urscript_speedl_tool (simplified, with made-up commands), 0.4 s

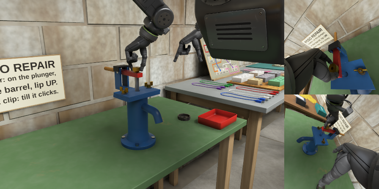R 177 102 860, 0 100 0, -99 0 13, 60, tips 12 -10 103, 13 88 104, 5 36 62, -8 34 55, -18 33 50. L -23 120 786, 0 100 0, 91 0 -40, 13, tips 13 -21 104, 12 -56 104, 6 -36 58, -8 -34 51, -17 -34 47. Base. Camera 414, -1 27 96, 100 2 0

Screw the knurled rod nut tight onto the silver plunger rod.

right: speedl(in_tool([0.001, 0.000, 0.000, 0.00, 0.00, 0.00]), a=5)
right: rq_move(64)
right: set_thumb([0.000, 0.000, 0.000])
right: set_index([0.000, 0.000, 0.000])
right: set_middle([0.000, 0.000, 0.000])
right: set_ring([0.000, 0.000, 0.000])
right: set_little([0.000, 0.000, 0.000])
left: speedl(in_tool([-0.001, 0.001, 0.002, 0.00, 0.00, 2.06]), a=5)
left: rq_move(255)
left: set_thumb([0.000, 0.000, 0.000])
left: set_index([0.000, 0.000, 0.000])
left: set_middle([0.000, 0.000, -0.008])
left: set_ring([0.000, 0.000, -0.006])
left: set_little([-0.001, 0.001, -0.006])
set_base([0.000, 0.000, 0.000])
